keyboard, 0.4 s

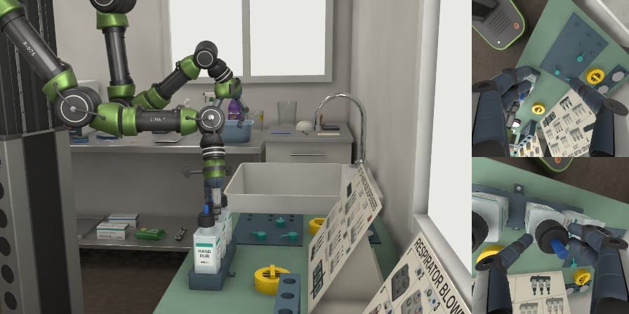R -69 417 1329, -5 96 29, -18 -29 94, 50, tips 0 -34 146, 12 33 147, -12 33 146. L -26 233 1631, 0 100 0, 94 0 34, 54, tips 0 36 145, 12 -35 146, -12 -35 146. Base. Camera 592, 0 20 98, 100 2 0

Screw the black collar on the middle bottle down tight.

R> d1 r1 w1 q33
